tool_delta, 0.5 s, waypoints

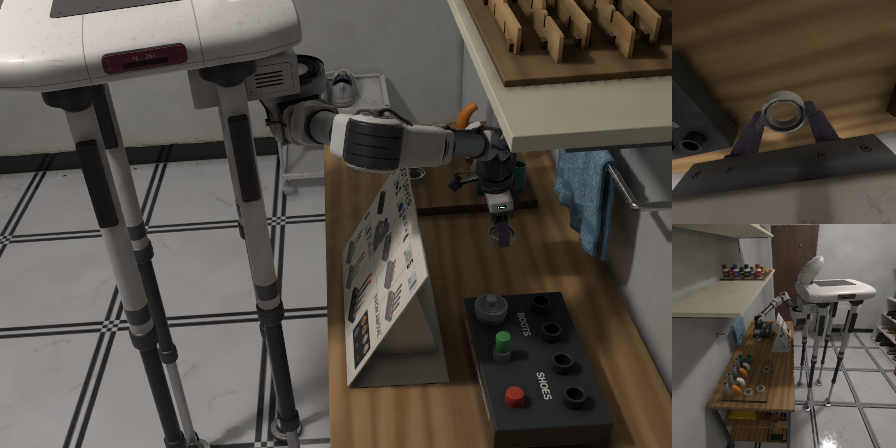R 290 986 1318, 14 99 0, 1 -1 100, 57. Base. Camera 1091, -4 58 81, 100 7 0

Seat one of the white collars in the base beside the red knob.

R465298492501500504491
